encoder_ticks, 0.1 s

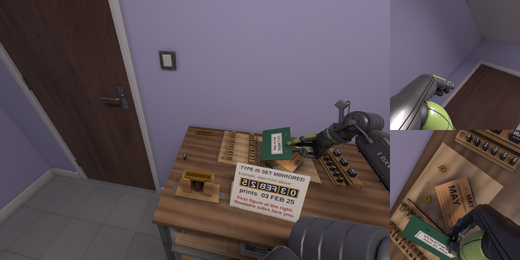R joints 129 126 -104 99 -97 85 -69, 281 -622 159, 77 40 -49, -22 -55 -80, 0, tips 15 39 124, 24 52 126, 6 53 125, -10 43 56, -22 41 51. L joints 20 37 58 140 69 -71 78, 340 377 493, 75 -65 12, -57 -73 -38, 96, tips 15 12 123, 21 -106 124, 4 -106 125, -13 -107 122, -28 -104 102. Torso joints 439. Base. Head -33 36. Camera 93 -49 574, 68 -44 -59, -54 -84 0
3517,3484,863,3179,940,3012,1262,0,15,39,124,24,52,126,6,53,125,-10,43,56,-22,41,51,2274,2469,2707,3645,2836,1244,2934,96,15,12,123,21,-106,124,4,-106,125,-13,-107,122,-28,-104,102,439,0,0,2048,1673,2457

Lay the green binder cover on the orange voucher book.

3545,3573,863,3209,969,3001,1402,0,17,57,117,21,43,122,5,45,121,-10,43,56,-21,41,52,2274,2469,2707,3645,2836,1244,2933,96,15,12,123,21,-106,124,4,-106,125,-13,-107,122,-28,-104,102,439,0,0,2048,1675,2456
